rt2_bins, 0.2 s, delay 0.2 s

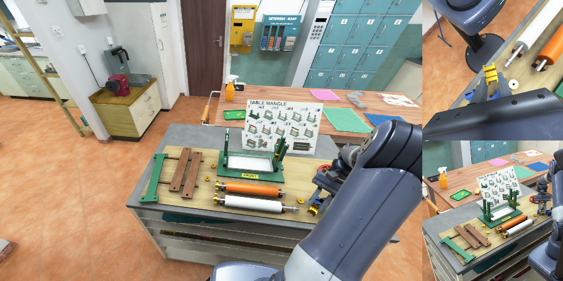R 375 -191 72, -43 35 -83, 59 81 4, 25. Base. Camera 25 164 662, 75 10 -66, 14 -99 0

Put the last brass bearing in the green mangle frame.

0 141 152 140 139 90 179 221 128 128 128
